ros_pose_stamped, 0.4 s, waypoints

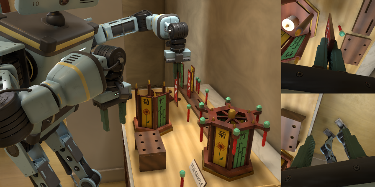R 410 -218 266, 0 -1 -100, -48 -88 1, 52. L 491 294 249, 0 1 -100, 89 46 0, 5. Base. Camera 744 -874 683, -32 86 -40, 94 34 -3
right_pose: {position: {x: 0.4105, y: -0.2181, z: 0.2656}, orientation: {x: 0.969, y: -0.247, z: 0.000, w: 0.003}}
right_gripper: {position: 0.0519}
left_pose: {position: {x: 0.4906, y: 0.2940, z: 0.2488}, orientation: {x: -0.519, y: -0.855, z: -0.002, w: 0.003}}
left_gripper: {position: 0.0050}
base: {forward: 0.0000, left: 0.0000, turn_left: 0.000}

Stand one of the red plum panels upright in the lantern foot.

right_pose: {position: {x: 0.4106, y: -0.2180, z: 0.2656}, orientation: {x: 0.969, y: -0.247, z: -0.001, w: 0.003}}
left_pose: {position: {x: 0.4674, y: 0.2368, z: 0.2108}, orientation: {x: -0.519, y: -0.855, z: 0.001, w: 0.003}}
left_gripper: {position: 0.0001}
base: {forward: 0.0001, left: 0.0000, turn_left: 0.000}
